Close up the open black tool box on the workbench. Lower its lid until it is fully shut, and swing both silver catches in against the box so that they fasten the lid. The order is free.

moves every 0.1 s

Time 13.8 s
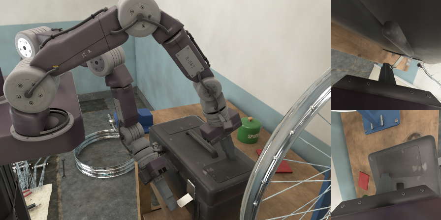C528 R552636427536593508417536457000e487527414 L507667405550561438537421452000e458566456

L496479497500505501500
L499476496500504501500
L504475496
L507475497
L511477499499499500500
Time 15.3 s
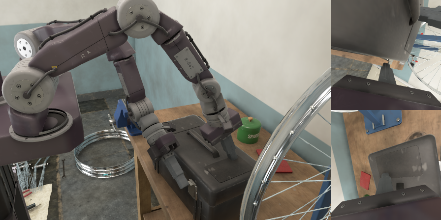C528 R554636427539592509418539458000e487528414 L515647407549562438538421451000e459549461

L516500508
hold
hold
R492515496 L500500500
R493510497 L487499494
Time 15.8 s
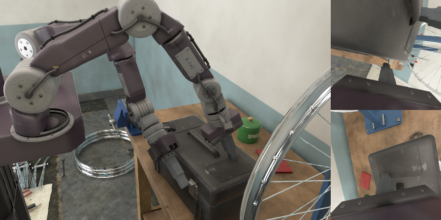C528 R554636427538592509418538458000e487527414 L515647407550561439538421452000e458548461

R492500496 L477494495500499500500
R491488496498500503500 L472489499500502500500
R490472496 L471483506500503499500
R491459498499500500540 L471479512500503499540
R492456499499500500540 L475478516500503500540
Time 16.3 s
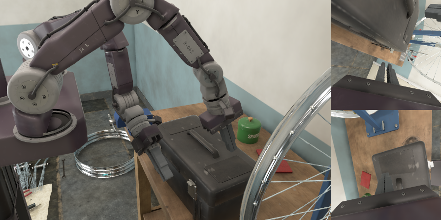C528 R551624425535593507416535457000e481519413 L502640409548561437536421451024e454538460

R493459500499500500540 L480480517500503500540
R494467499500500500540 L485484515499502501540
R495476498500500501540 L490489512499501501540
R497486498500500501540 L494494506500501500533
R498495499500500500540
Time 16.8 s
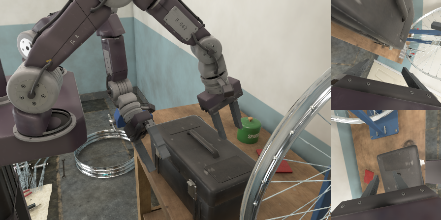C528 R549611424535594507416534457063e474511411 L496634415546561436535421450110e452530465

R498499500500500500540
R498500501500500500532
hold
hold
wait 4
R498499502 L498500502
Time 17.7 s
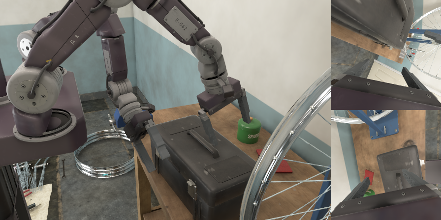C528 R549612424535594507416534457110e474511411 L496634415546561436535421450110e452530465

hold
hold
hold
hold
hold
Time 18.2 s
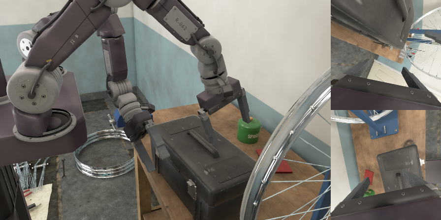C528 R549611425535594507416534457110e474511411 L496634416546561436535421450110e453530465

hold
hold
hold
hold
hold
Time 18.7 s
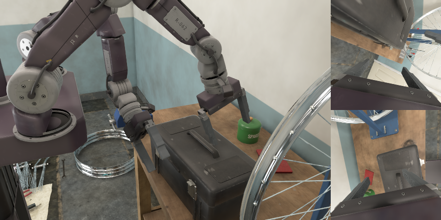C528 R549611425535594507416534457110e474511411 L496634416546561436535421450110e453530465

done
